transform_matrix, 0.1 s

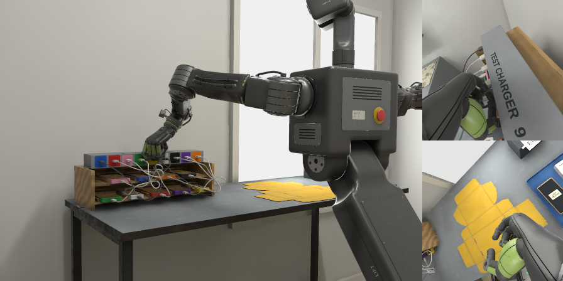R 472 -420 265, -3 91 -42, 55 -33 -77, 8, tips 17 30 107, 18 64 108, 6 44 74, -10 40 66, -21 39 59. L 601 360 151, 16 -1 -99, 21 -98 4, 3, tips 14 -34 106, 19 -60 109, 6 -45 63, -10 -43 56, -22 -42 51. Base. Camera -831 939 303, 87 -50 -5, -50 -87 1
right matrix: 0.835 0.549 -0.035 0.472 0.255 -0.330 0.909 -0.420 0.487 -0.768 -0.416 0.265; gripper: 0.008; thumb: 0.017 0.030 0.107; index: 0.018 0.064 0.108; middle: 0.006 0.044 0.074; ring: -0.010 0.040 0.066; little: -0.021 0.039 0.059
left matrix: 0.966 0.205 0.158 0.601 0.209 -0.978 -0.010 0.360 0.152 0.043 -0.987 0.151; gripper: 0.003; thumb: 0.014 -0.034 0.106; index: 0.019 -0.060 0.109; middle: 0.006 -0.045 0.063; ring: -0.010 -0.043 0.056; little: -0.022 -0.042 0.051
base: 0.000 0.000 0.000

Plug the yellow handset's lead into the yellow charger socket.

right matrix: 0.834 0.550 -0.034 0.471 0.255 -0.330 0.909 -0.420 0.488 -0.767 -0.416 0.265; gripper: 0.009; index: 0.018 0.063 0.108; middle: 0.006 0.044 0.075
left matrix: 0.966 0.204 0.156 0.602 0.208 -0.978 -0.010 0.358 0.150 0.042 -0.988 0.151; gripper: 0.009; thumb: 0.013 -0.029 0.107; index: 0.018 -0.064 0.109; ring: -0.010 -0.044 0.055; little: -0.021 -0.042 0.051
